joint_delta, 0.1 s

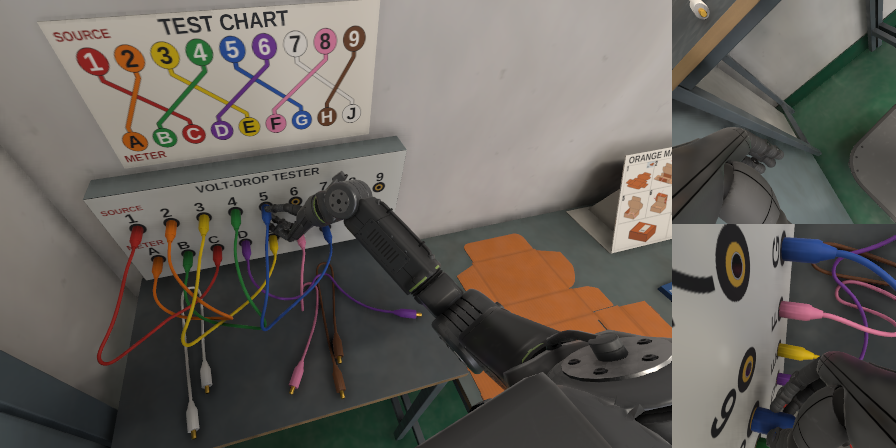R joints 26 21 -18 89 57 -63 155, 627 -121 1078, 72 69 -1, -12 11 -99, 13, tips 8 26 104, 18 49 104, 3 54 106, -9 36 47, -18 35 43. L joints -52 5 0 115 0 -46 0, 124 222 793, -34 7 -94, -94 4 34, 81, tips 13 10 103, 18 -89 104, 3 -90 105, -11 -90 102, -24 -88 86. Torso joints 904. Base. Head -26 47. Camera 125 -36 1573, 61 -30 -73, -43 -90 0

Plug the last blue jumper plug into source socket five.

R499500499504500499501501t499499499i499502500m497501499r500499500l500500500 L499501500500501501500500t500500500 B500500500
